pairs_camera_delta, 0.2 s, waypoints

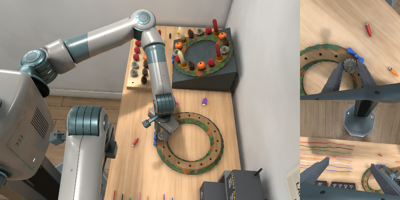R -126 195 735, 0 57 82, 14 -81 57, 128. L 55 160 1162, 1 57 82, -70 -58 41, 42. Base. Camera 1091, -1 -57 -82

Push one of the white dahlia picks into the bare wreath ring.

R: position x=+0 y=+0 z=+0 | L: position x=+0 y=+2 z=+3 rotation rx=+0.0 ry=+0.0 rz=+0.0 grip=-6 | base forward=+0 left=+0 turn_left=+0.0
